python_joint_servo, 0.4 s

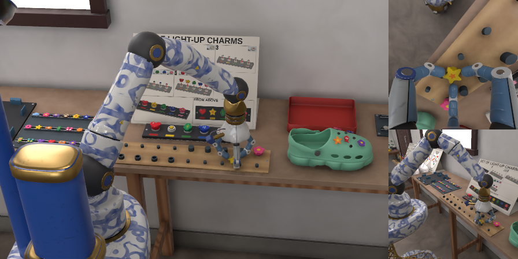R joints 25 40 -22 98 20 47 -69, 426 -317 7, -1 2 -100, 98 21 -1, 35, tips 0 -26 133, 22 12 133, -22 13 132. Torso joints 450. Base. Camera -1129 -495 1236, 80 15 -58, 16 -99 -4
arm.servo_j([0.430, 0.705, -0.391, 1.705, 0.352, 0.819, -1.197])
arm.gripper.move(0.035)
arm.move_thumb(0.000, -0.026, 0.133)
arm.move_index(0.022, 0.012, 0.133)
arm.move_middle(-0.022, 0.013, 0.132)
torso.move(0.450)
base.move(0.000, 0.000, 0.000)

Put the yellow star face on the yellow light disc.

arm.servo_j([0.430, 0.705, -0.391, 1.706, 0.352, 0.818, -1.196])
arm.gripper.move(0.015)
arm.move_thumb(0.000, -0.020, 0.133)
arm.move_index(0.018, 0.010, 0.133)
arm.move_middle(-0.018, 0.011, 0.132)
